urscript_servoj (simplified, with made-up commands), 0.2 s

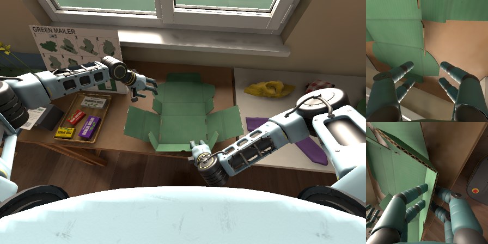R joints 68 26 -129 127 7 -81 -64, 314 -57 826, 56 12 -82, -80 -17 -57, 0, tips 19 -4 130, 19 10 131, -19 5 130, -19 -9 129. L joints 74 42 -99 79 89 -42 -54, 586 163 878, 29 -35 -89, 4 93 -35, 50, tips 19 33 131, 19 -33 131, -19 -33 131, -19 33 131. Torso joints 764. Base. Head 0 62. Camera 118 1 1444, 47 0 -88, 0 -100 0
right: servoj([1.1907, 0.4485, -2.2580, 2.2109, 0.1303, -1.4101, -1.1193])
right: rq_move(255)
right: set_thumb([0.019, -0.004, 0.130])
right: set_index([0.019, 0.010, 0.131])
right: set_middle([-0.019, 0.005, 0.130])
right: set_ring([-0.019, -0.009, 0.129])
left: servoj([1.2995, 0.7288, -1.7258, 1.3755, 1.5493, -0.7418, -0.9343])
left: rq_move(142)
left: set_thumb([0.019, 0.033, 0.131])
left: set_index([0.019, -0.033, 0.131])
left: set_middle([-0.019, -0.033, 0.131])
left: set_ring([-0.019, 0.033, 0.131])
set_torso([0.764])
set_base([0.000, 0.000, 0.0000])
set_head([0.0016, 1.0821])

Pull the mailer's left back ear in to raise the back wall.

right: servoj([1.1912, 0.4464, -2.2582, 2.2105, 0.1337, -1.4122, -1.1231])
right: set_thumb([0.019, 0.003, 0.127])
right: set_index([0.019, -0.015, 0.115])
right: set_middle([-0.019, -0.008, 0.124])
right: set_ring([-0.019, 0.015, 0.114])
left: servoj([1.2861, 0.7364, -1.7492, 1.4324, 1.4752, -0.6976, -0.8324])
left: rq_move(164)
left: set_thumb([0.019, 0.028, 0.131])
left: set_index([0.019, -0.028, 0.131])
left: set_middle([-0.019, -0.028, 0.131])
left: set_ring([-0.019, 0.028, 0.131])
set_base([0.000, 0.000, -0.0001])
set_head([-0.0004, 1.0808])
